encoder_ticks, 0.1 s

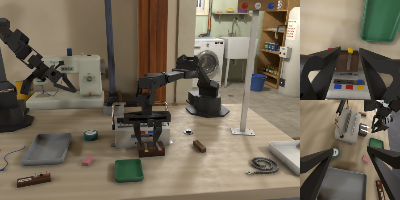R joints 32 -9 116 48 51 83, 331 -165 211, 8 73 -68, 95 14 27, 66. L joints 43 56 30 -2 92 -141, 494 73 61, 4 0 -100, -6 -100 0, 36. Camera 1313 -89 470, -94 19 -30, 20 98 1
2408,1941,3366,2594,2629,2993,66,2537,2685,2395,2028,3090,446,36

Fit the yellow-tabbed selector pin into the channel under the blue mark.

2408,1941,3366,2594,2629,2993,66,2539,2683,2407,2027,3079,438,31
